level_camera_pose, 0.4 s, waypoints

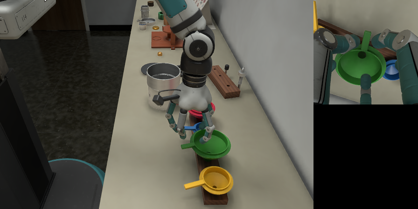R 86 497 538, -5 100 -8, 49 9 87, 71, tips 0 -27 147, 25 -8 147, 32 45 147, -29 40 147, -53 -17 147. Base. Camera 1413, 0 61 80, 100 0 0
R521624384495600492549509587071t500500500i500500500m500500500r500500500l500500500 B500500500

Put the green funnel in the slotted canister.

R522629384495600499564503576071
